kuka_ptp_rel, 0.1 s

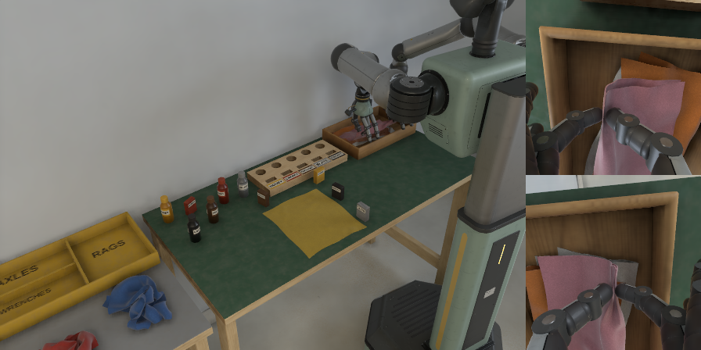R joints 98 24 -124 80 -60 12 -41, 602 -195 77, 1 0 -100, -99 -14 -1, 2, tips 0 -10 144, 23 87 141, 0 9 144, -23 81 144. L joints 94 0 -119 67 -65 14 -12, 585 -3 81, 0 1 -100, 99 14 0, 1, tips 0 1 144, 23 -81 144, 0 -18 145, -23 -81 143. Torso joints 777. Base. Camera -824 1104 1083, 75 -34 -57, -45 -89 -6

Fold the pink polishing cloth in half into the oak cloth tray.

R: GRIP(38.8)
R: SET_thumb({thumb_x 0.0, thumb_y -4.7, thumb_z -0.1})
R: SET_middle({middle_x 0.0, middle_y 4.5, middle_z -0.1})
R: SET_ring({ring_x 0.0, ring_y 6.2, ring_z -5.3})
L: GRIP(38.5)
L: SET_thumb({thumb_x 0.0, thumb_y 5.9, thumb_z -1.0})
L: SET_index({index_x 0.0, index_y -6.0, index_z -4.3})
L: SET_middle({middle_x 0.0, middle_y -3.2, middle_z 0.0})
L: SET_ring({ring_x 0.0, ring_y -1.9, ring_z -2.1})
